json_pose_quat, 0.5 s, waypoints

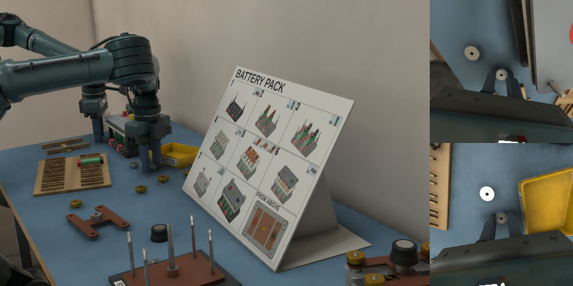R 460 -86 13, -1 0 -100, 95 32 -1, 24. L 434 247 14, -1 0 -100, -49 -87 1, 22. Base. Camera -33 -1374 485, 44 85 -29, 88 -48 -5
{"right": {"position": [0.460, -0.086, 0.013], "rotation": [0.002, -0.581, -0.814, 0.002], "gripper": 0.024}, "left": {"position": [0.434, 0.247, 0.014], "rotation": [0.003, 0.967, -0.255, -0.002], "gripper": 0.022}, "base": [0.000, 0.000, 0.000]}

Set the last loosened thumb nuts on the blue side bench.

{"right": {"rotation": [0.002, -0.580, -0.814, 0.002], "gripper": 0.034}, "left": {"rotation": [0.003, 0.966, -0.258, -0.002], "gripper": 0.033}}
